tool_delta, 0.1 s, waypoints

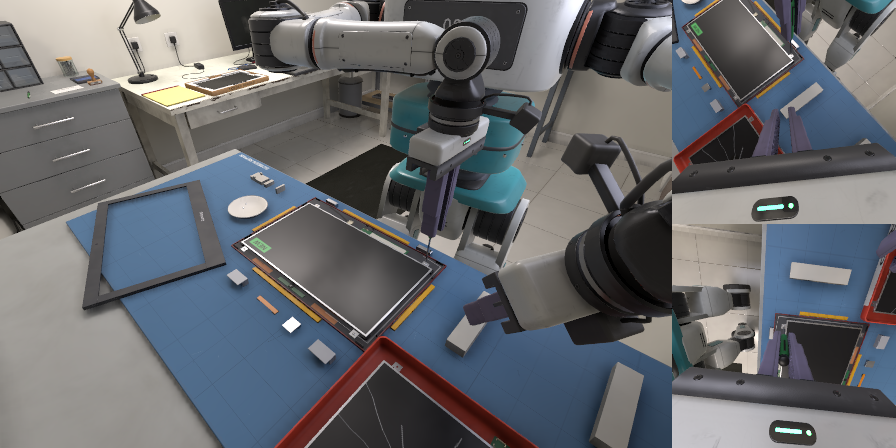R 150 340 434, 0 100 0, -71 0 -70, 13. L 167 324 250, -14 87 48, 96 0 28, 16. Base. Camera 443, -1 61 79, 100 2 0

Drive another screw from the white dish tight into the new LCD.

R501500500500500499487 L500500500500501500500 B500500500
